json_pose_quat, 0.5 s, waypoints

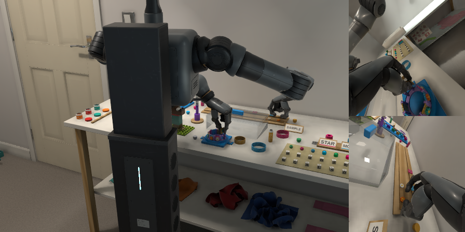R 535 -424 33, 1 1 -100, 62 78 1, 10, tips 17 28 108, 26 65 109, 6 44 75, -13 40 66. L 257 -208 70, -3 -13 -99, 19 97 -14, 0, tips 16 -36 123, 24 -56 125, 6 -45 63, -14 -43 56. Base. Camera -1179 -463 725, 88 29 -38, 30 -95 -3
{"right": {"position": [0.535, -0.424, 0.033], "rotation": [0.001, 0.328, 0.945, 0.007], "gripper": 0.010, "thumb": [0.017, 0.028, 0.108], "index": [0.026, 0.065, 0.109], "middle": [0.006, 0.044, 0.075], "ring": [-0.013, 0.040, 0.066]}, "left": {"position": [0.257, -0.208, 0.070], "rotation": [0.010, -0.097, -0.993, 0.069], "gripper": 0.000, "thumb": [0.016, -0.036, 0.123], "index": [0.024, -0.056, 0.125], "middle": [0.006, -0.045, 0.063], "ring": [-0.014, -0.043, 0.056]}, "base": [0.000, 0.000, 0.000]}

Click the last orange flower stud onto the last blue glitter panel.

{"right": {"position": [0.535, -0.425, 0.015], "rotation": [0.002, 0.331, 0.943, 0.007], "thumb": [0.017, 0.028, 0.107], "index": [0.025, 0.064, 0.109]}, "left": {"position": [0.257, -0.208, 0.062], "rotation": [-0.001, -0.101, -0.994, 0.053], "thumb": [0.019, -0.047, 0.120], "index": [0.023, -0.047, 0.121], "ring": [-0.013, -0.043, 0.056]}}
